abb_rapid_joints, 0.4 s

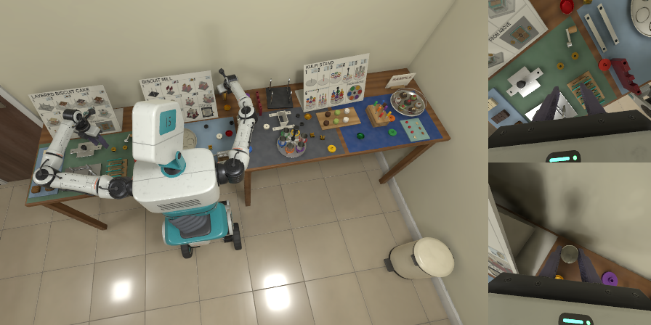R joints 89 24 -105 38 -73 48 -10, 762 -257 877, 50 18 -85, 35 -94 0, 40. L joints 116 77 -109 97 -84 96 -6, 420 461 962, 0 0 -100, -42 -91 0, 52. Torso joints 332. Base. Camera -426 -228 2175, 45 -5 -89, -15 -99 -2
T_ROB_R: MoveAbsJ [88.9,24.4,-104.9,38.3,-73.3,47.8,-9.6], vmax, fine, tool0;
T_ROB_R: g_MoveTo 40.1;
T_ROB_L: MoveAbsJ [115.8,77.2,-108.7,96.9,-83.8,95.7,-6.0], vmax, fine, tool0;
T_ROB_L: g_MoveTo 52.4;
Set_torso [332.1];
Set_base [0.0,0.0,0.0];

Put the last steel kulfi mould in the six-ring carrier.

T_ROB_R: MoveAbsJ [94.0,26.9,-104.9,42.5,-73.9,51.7,-7.5], vmax, fine, tool0;
T_ROB_R: g_MoveTo 30.2;
T_ROB_L: MoveAbsJ [115.8,77.2,-108.7,97.0,-83.8,95.7,-5.9], vmax, fine, tool0;
